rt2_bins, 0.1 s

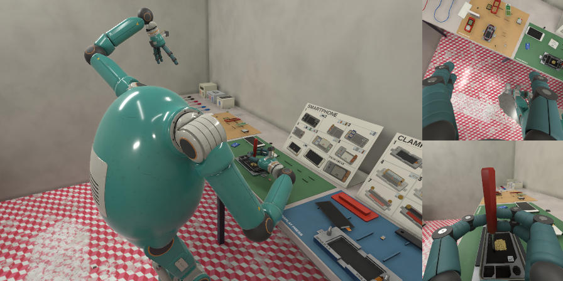R 466 -18 95, 22 98 3, 98 -21 -2, 10, tips 0 -15 130, 12 11 129, -12 12 129. L 311 500 477, 42 5 -91, 14 -99 1, 126, tips 0 75 145, 12 -74 147, -12 -74 147. Base. Camera -296 -726 626, 53 74 -42, 81 -59 -2

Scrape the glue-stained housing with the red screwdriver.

0 128 129 128 128 128 128 255 128 128 128 128 128 128 128 128 128 128 128 128 128 128 128 0 128 128 128 128 128 128 128 128 128 128 128 128
